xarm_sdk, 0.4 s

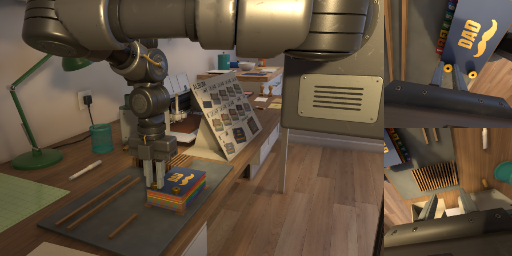R 623 -72 201, 0 0 -100, 100 7 0, 50. L 438 150 73, 0 0 -100, -99 -15 0, 20. Base. Camera 9 701 422, 48 -83 -29, -87 -49 -2
right.set_servo_cartesian([622.9, -71.8, 200.8, -179.8, 0.1, 93.8])
right.set_gripper_position(387)
left.set_servo_cartesian([438.3, 149.7, 73.3, -179.9, 0.0, -81.6])
left.set_gripper_position(153)
base.move(0.0, 0.0, 0.0)

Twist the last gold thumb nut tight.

right.set_servo_cartesian([623.1, -71.7, 200.8, -179.7, 0.1, 93.8])
left.set_servo_cartesian([438.5, 149.8, 73.1, -179.9, -0.1, -134.0])
left.set_gripper_position(85)
